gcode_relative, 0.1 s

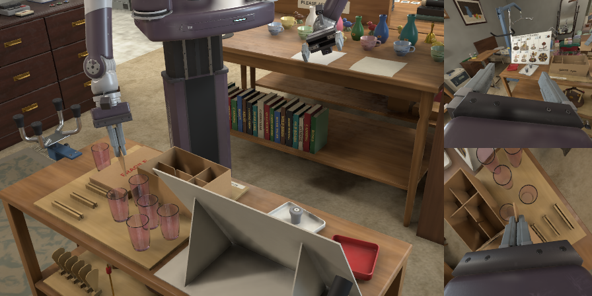R 441 -403 169, 37 2 -93, 2 -100 -1, 6. L 349 251 303, 83 -56 -7, -54 -76 -37, 94. Base. Camera 1592 -537 796, -82 30 -49, 37 93 -5

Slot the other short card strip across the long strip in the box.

T1 G91 G1 X6.3 Y8.4 Z-0.3 A-0.3 B0.4 C-4.0 S3.6
